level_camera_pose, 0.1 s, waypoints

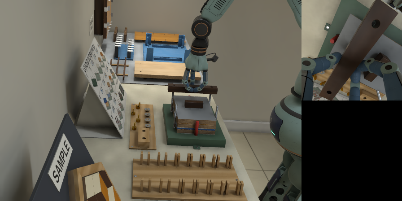R 203 539 1397, -1 100 7, 2 7 -100, 22, tips 0 -28 146, 7 12 141, -7 12 141. Base. Camera 671, 3 40 92, 100 -7 0
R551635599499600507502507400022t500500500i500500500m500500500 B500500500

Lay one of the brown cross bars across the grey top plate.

R551635599498600507502507400007t500513495i502493499m498493499
